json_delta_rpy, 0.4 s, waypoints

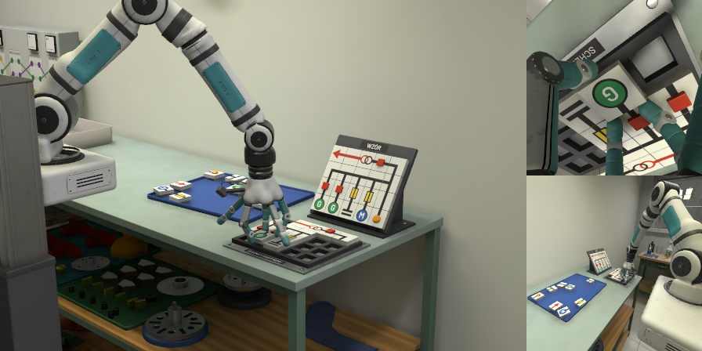R 426 -342 903, 4 0 -100, 100 0 4, 55, tips 0 -38 148, 114 -37 128, 20 28 146, -20 28 146, -116 -38 125. Base. Camera -882 -1652 1574, 68 68 -27, 70 -71 -1

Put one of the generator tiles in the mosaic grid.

{"arm": {"position": {"x": -0.2, "y": 0.3, "z": -1.1}, "rotation": {"roll": 0.0, "pitch": 0.2, "yaw": 0.0}, "grip": 0.46, "thumb": {"thumb_x": 0.0, "thumb_y": -3.8, "thumb_z": -1.0}, "index": {"index_x": -0.5, "index_y": 1.0, "index_z": 0.5}, "middle": {"middle_x": 6.2, "middle_y": 7.8, "middle_z": 0.0}, "ring": {"ring_x": -8.0, "ring_y": 10.0, "ring_z": 0.8}, "little": {"little_x": 2.6, "little_y": 1.0, "little_z": 2.6}}, "base": {"forward": -0.1, "left": 0.0, "turn_left": 0.0}}
